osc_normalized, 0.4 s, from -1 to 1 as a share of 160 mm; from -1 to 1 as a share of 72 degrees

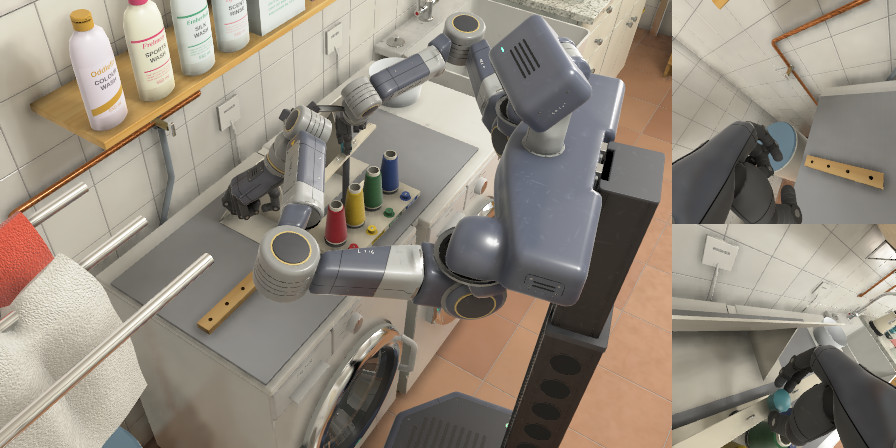R 489 -257 229, 0 0 -100, 51 -86 0, 29, tips 14 25 124, 24 69 126, 7 69 125, -10 43 56, -22 42 50. L 538 111 300, 0 0 -100, -85 -53 0, 18, tips 17 -24 107, 17 -70 108, 6 -43 74, -10 -40 66, -21 -39 60. Base. Camera 7 955 1229, 28 -66 -70, -92 -39 0

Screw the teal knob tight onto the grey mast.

[-0.014, -0.013, 0.012, 0.007, 0.003, 0.655, 0.33, 0.006, -0.001, 0.000, 0.000, 0.011, 0.000, 0.000, 0.000, 0.000, 0.001, -0.014, 0.026, 0.004, -0.014, 0.039, -0.006, -0.007, 0.003, 0.000, 0.000, 0.000, 0.62, 0.000, 0.000, 0.000, 0.000, 0.000, 0.000, 0.000, 0.000, 0.000, 0.000, 0.000, 0.000, 0.000, 0.000, 0.000, 0.000, 0.000, 0.000]
